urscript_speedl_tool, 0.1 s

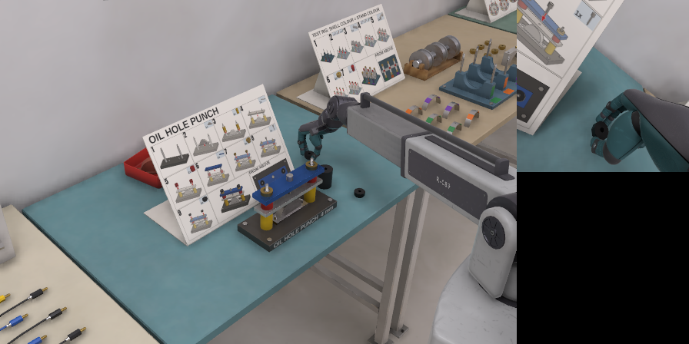R 157 999 1554, -1 100 0, -58 0 81, 25, tips 15 25 122, 24 65 122, 6 67 122, -8 29 69, -16 30 59. Base. Camera 1858, 0 57 82, 100 0 0

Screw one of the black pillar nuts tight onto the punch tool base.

speedl(in_tool([-0.001, -0.001, -0.200, 0.00, -0.01, -0.73]), a=5)
rq_move(226)
set_thumb([-0.001, 0.020, -0.005])
set_index([0.000, 0.000, 0.000])
set_middle([0.001, -0.011, -0.002])
set_ring([0.001, 0.002, -0.010])
set_little([0.000, 0.000, 0.000])
set_base([0.000, 0.000, 0.00])
